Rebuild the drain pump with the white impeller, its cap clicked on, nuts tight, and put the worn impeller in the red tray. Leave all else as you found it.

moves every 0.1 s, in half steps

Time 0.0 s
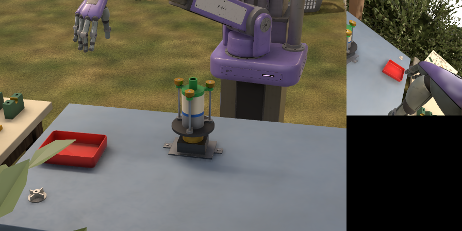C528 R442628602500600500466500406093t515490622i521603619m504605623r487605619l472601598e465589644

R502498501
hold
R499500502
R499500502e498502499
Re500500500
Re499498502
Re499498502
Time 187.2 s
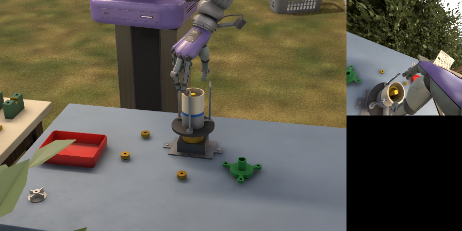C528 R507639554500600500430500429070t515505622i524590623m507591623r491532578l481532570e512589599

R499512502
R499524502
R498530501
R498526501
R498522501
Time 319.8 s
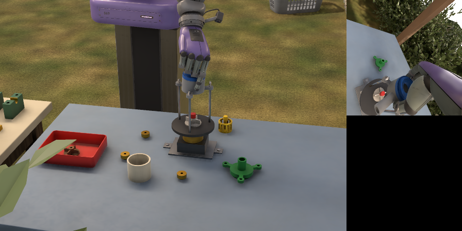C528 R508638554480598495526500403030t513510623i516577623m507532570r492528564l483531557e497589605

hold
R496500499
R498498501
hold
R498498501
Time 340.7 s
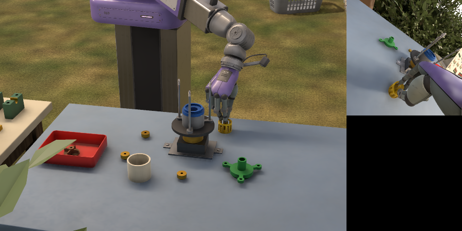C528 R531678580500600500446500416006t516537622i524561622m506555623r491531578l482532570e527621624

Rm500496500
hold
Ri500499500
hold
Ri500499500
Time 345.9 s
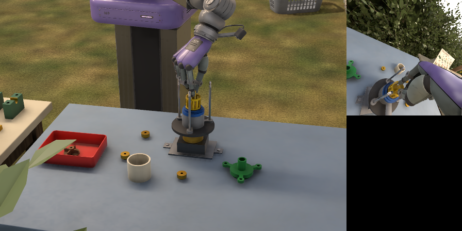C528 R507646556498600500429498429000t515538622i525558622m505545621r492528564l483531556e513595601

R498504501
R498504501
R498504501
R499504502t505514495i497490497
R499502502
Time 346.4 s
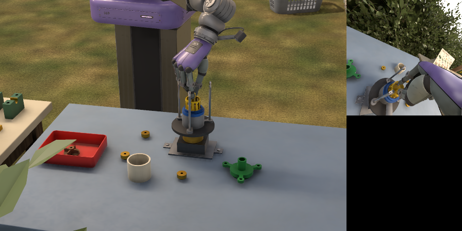C528 R507647556497600500430498429000t515538622i524558622m505545621r492528564l483531556e513596601

hold
hold
Rt503508497i499494498m500498499
Rt500501500i500499500m500499500r500500499
Rt500499500i500501500m500501500r500499500
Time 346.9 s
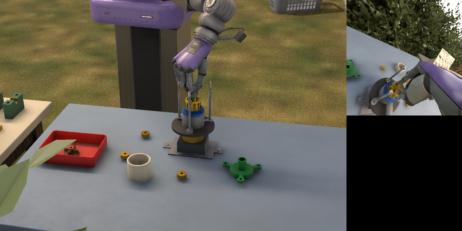C528 R507648556497600500430498429000t516537622i525560622m505545621r492528565l483531556e513596601

Rr499500500
Rt500499500m500502500r500500499
Rt500499500i500501500r500501500
Rt500495500i500504501m500505500
Rt500492500i499508501m500513501r500500503l500500506
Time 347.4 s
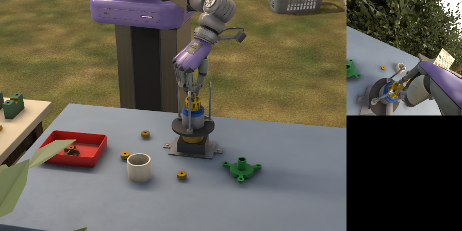C528 R507648556497600500430498429008t515533622i524562623m505549621r492529565l483531556e513596601

Rt500490499i499509500m500519501r500500503l500500509
Rt500494500i500506500m501516501r499502509l499500510
Rt500498500i500502500m501510501l499500504
Ri500499499r499502506l500500502
Rr500501503l500501502
Rr500501503l500501506
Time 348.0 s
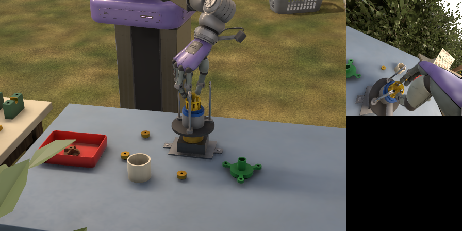C528 R507648556497600500430498429027t515526622i524568623m506568623r491531576l482531565e513596601

Rl500501505
hold
hold
R498476501t500497500i500503501m500504500
R498452501t500494500i500507501m500507500
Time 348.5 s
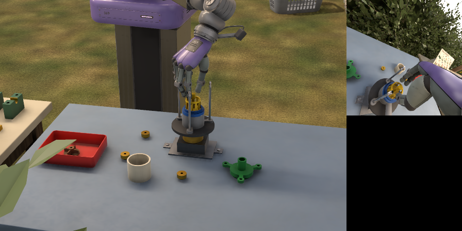C528 R507645556497600500430498429030t515525622i524570623m506570623r491532578l482532570e513595601

R498434501t500491500i500510500m500510500
R498430499500502500500t500489500i500511500m500511500
R489438493500514500500t500488500i500511500m500511500
R478454482500528500500t500488500i500511500m500511500
R459476462500542500500t500490499i500509499m500509499
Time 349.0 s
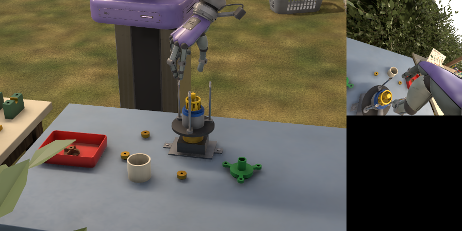C528 R504630554497600500421498439063t515509622i524587623m506586623r491532578l482532570e513583597

R440492446501556498500
R428510437499566498500t500497500
R425524434498570499500m500501500
R425538432500572500500
R430548436500568500500
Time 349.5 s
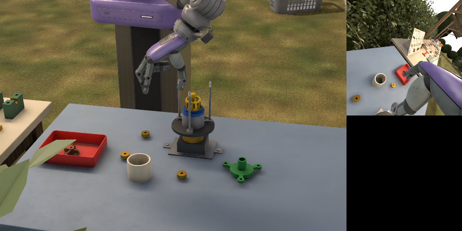C528 R486636537500600501400500494071t515504622i524590623m506591623r491532578l482532570e506585569

R435560443500550500500
R439568448498532499500
R449580457498516499500
R458586464
R469588475500500500500
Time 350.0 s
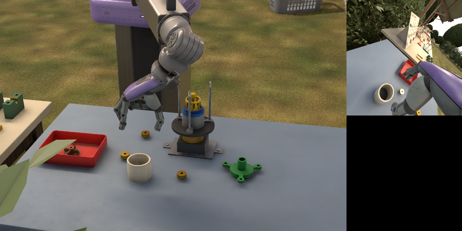C528 R473656525500600501401500515071t515505622i524590623m506591623r491532578l482532570e495602549

R479584484
R489568493
R494546498
R498522501
hold
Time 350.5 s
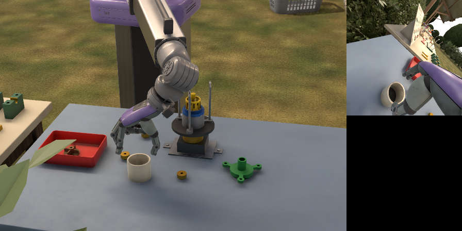C528 R471670523500600501401500515071t515504622i524590623m506591623r491532578l482532570e493615546

R499498504
hold
R499498502
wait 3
R499510502
R502524501498498499500
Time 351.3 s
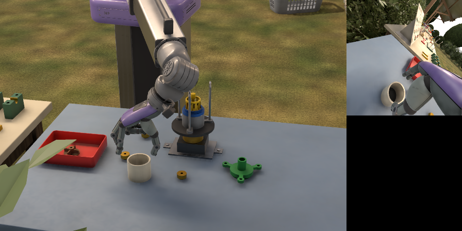C528 R471671523500600501401500515071t515504622i524590623m506591623r491532578l482532570e493616546

R502530501
R499526502
R498520501
R498514501
R499506502
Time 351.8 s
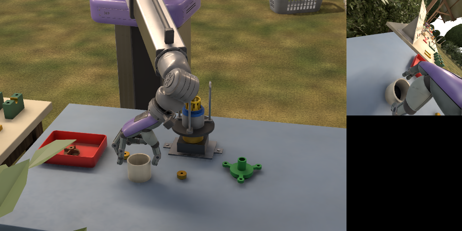C528 R471677522500600500401500514071t515504622i524590623m506591623r491532578l482532570e493622547

hold
Rt500502500i500499500m500498500
Rt500506499i500496500m500495500
Rt500505500i500495500m500495500
Rt500504500i500494500m500495500
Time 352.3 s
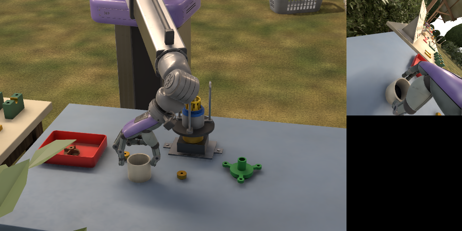C528 R472678522500600500401500514062t515509622i524586623m506586623r491532578l482532570e493622547

Rt500502500i500493500m500495500
Ri500493500m500495500
Rt500502500i500493500m500495500
Rt500503500i500494500m500495500
Rt500499500i500499500m500495500
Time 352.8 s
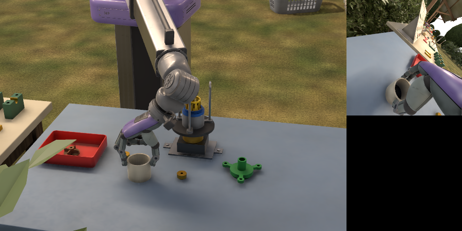C528 R472678522500600500401500514054t515510622i524578623m506580623r491532578l482532570e493622547

Rt500504500i500499500m500499500
Rt500510499i499496500m500497499r500499496l501500498
Rt500517498i499493500m500494499l501499496
Ri499492500m500492499r500499496l502499496
Rt500516497i499489499m500490498r500499496l502499496
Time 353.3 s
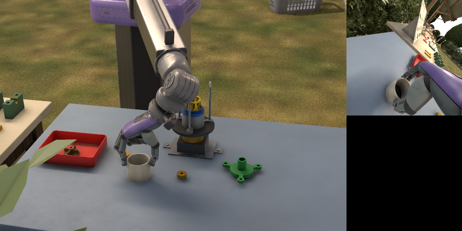C528 R472678522500600500401500514052t515512622i524579623m506580623r491531575l483531565e493622547

Rr500499496l501500496
Rr500499496l501499496
Rr500499496l501499496
Ri499490499r500499496l501500496
R499488502500498500500
R499470502500496500500r500499496
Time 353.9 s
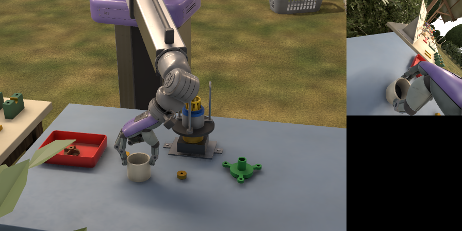C528 R472676522500600500401500513052t515512622i524578623m506580623r492529569l484531558e493622547

R499444504500488500500r500500496l500500499
R501420504500478500500
R506400508500470500500r500500496l500500499
R513390514500466500500
R519390522500466500500
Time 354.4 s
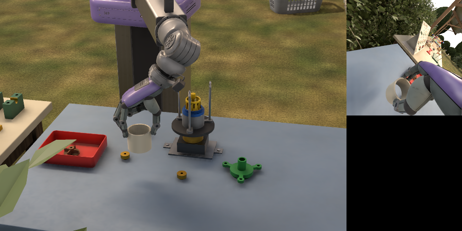C528 R473657524500600500400500494052t515512622i524578623m506580623r492529566l484531556e494604553

R526388528498464499500
R534394534498464499500
R541402540500464500500
R553414550500464500500
R563424558500464500500
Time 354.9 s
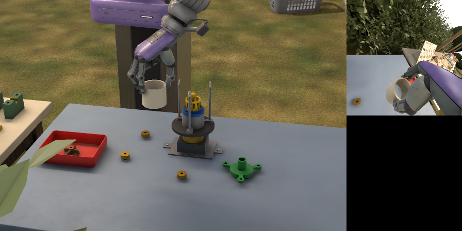C528 R485629534500600500409500459052t515512622i524578623m506580623r492529565l484531556e499582571

R571440567500464500500
R574458572500466500500
R577478575500466500500
R572496569501468498500
R558514555501474498500
